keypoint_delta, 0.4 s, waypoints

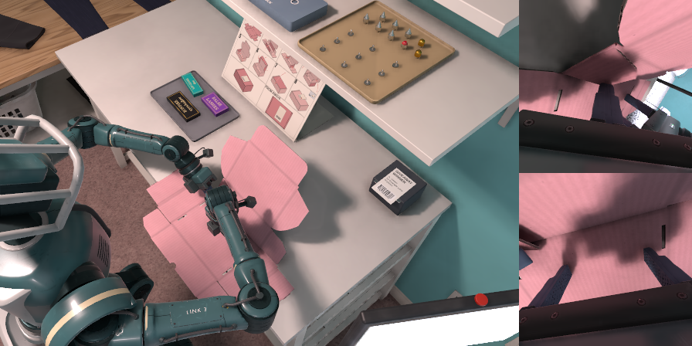R -93 1150 593, 2 100 2, 63 0 -78, 109. L -121 1131 692, 56 69 -46, 53 -73 -44, 0. Base. Camera 1965, 0 81 58, 100 0 0

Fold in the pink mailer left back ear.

R503510500492502496497499489 L437474530500500500500500500
